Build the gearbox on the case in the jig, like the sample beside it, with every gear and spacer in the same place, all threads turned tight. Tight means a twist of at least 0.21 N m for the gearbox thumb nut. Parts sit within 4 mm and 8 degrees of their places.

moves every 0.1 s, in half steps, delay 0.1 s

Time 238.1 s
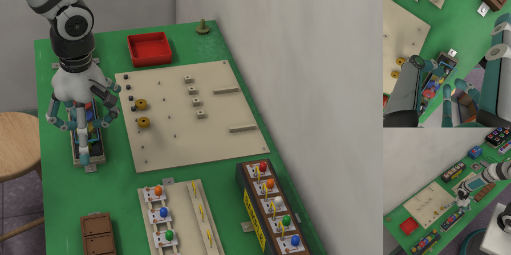C542 R454702480500600500401500517031t500477633i612463629m514519633r486519633l388464630e401557453

hold
Rt500492506m505506506r495507506
Rt500476514m517523515r483523515
Rt500450516i500500499m529540516r471540516
Rt500447508m530541508r470541508
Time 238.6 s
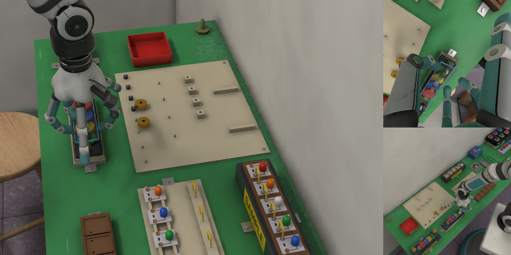C542 R454702480500600500401500517065t500460644i612463630m524533644r476533645l388463630e401557453

Rt500463500i501500499m523532499r477532499
Rt500480496m513518496r487518496
Ri502499498r494508497
Ri504499496m502503499
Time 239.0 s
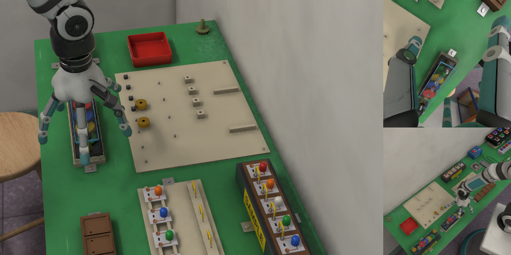C542 R454702480500600500401500517158t500412647i610464632m552571647r448571647l388463630e401557453

hold
R500496497t500508500i503499497m498498500r501498500
R500490497t500512500i502499498m496495500r504495500
R503480503502502501500t500512500m495493500r505493500
